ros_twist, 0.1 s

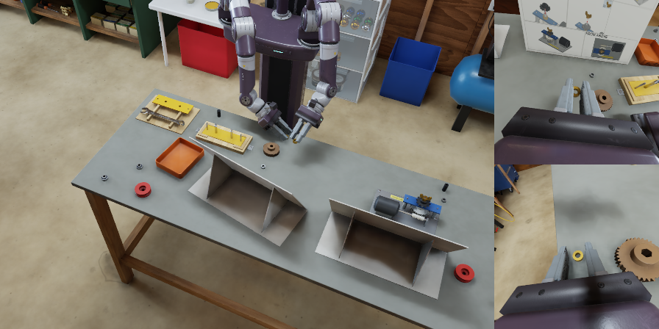R 416 227 20, 7 83 -56, 100 -8 1, 33. L 513 298 121, 80 -22 -56, -26 -96 0, 17. Base. Camera 1763 643 1452, -60 -26 -76, -41 91 1

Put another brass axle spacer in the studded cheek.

right_twist: {linear: {x: 0.000, y: 0.000, z: 0.000}, angular: {x: 0.00, y: 0.00, z: 0.00}}
right_gripper: {position: 0.000}
left_twist: {linear: {x: 0.000, y: 0.000, z: 0.000}, angular: {x: 0.00, y: 0.00, z: 0.00}}
left_gripper: {position: 0.000}
cmd_vel: {linear: {x: 0.000, y: 0.000}, angular: {z: 0.00}}
